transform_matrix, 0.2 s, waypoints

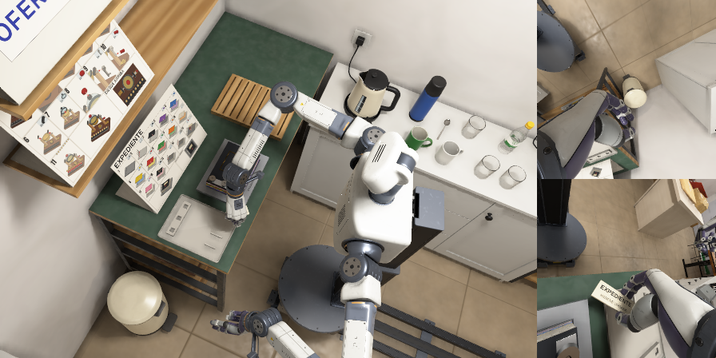R 492 -23 75, 28 -9 -95, -51 83 -23, 31, tips 15 23 124, 24 69 125, 7 70 125, -10 42 56, -22 42 51. L 463 403 160, 95 -3 -31, 31 1 95, 10, tips 15 -34 124, 24 -59 125, 7 -60 125, -10 -40 66, -21 -39 59. Camera 397 645 1703, -1 -46 -89, -98 -17 10
right matrix: -0.810 -0.513 0.284 0.492 -0.556 0.826 -0.093 -0.023 -0.187 -0.233 -0.954 0.075; gripper: 0.031; thumb: 0.015 0.023 0.124; index: 0.024 0.069 0.125; middle: 0.007 0.070 0.125; ring: -0.010 0.042 0.056; little: -0.022 0.042 0.051
left matrix: 0.023 0.307 0.951 0.463 1.000 0.012 -0.028 0.403 -0.020 0.952 -0.307 0.160; gripper: 0.010; thumb: 0.015 -0.034 0.124; index: 0.024 -0.059 0.125; middle: 0.007 -0.060 0.125; ring: -0.010 -0.040 0.066; little: -0.021 -0.039 0.059

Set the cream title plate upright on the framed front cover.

right matrix: -0.970 -0.009 0.242 0.502 -0.049 0.986 -0.160 -0.082 -0.237 -0.167 -0.957 0.105; gripper: 0.017; thumb: 0.016 0.037 0.121; index: 0.023 0.063 0.124; middle: 0.006 0.063 0.123; ring: -0.010 0.041 0.057
left matrix: 0.021 0.308 0.951 0.463 1.000 0.012 -0.026 0.403 -0.020 0.951 -0.307 0.160; middle: 0.006 -0.060 0.125; ring: -0.010 -0.040 0.064
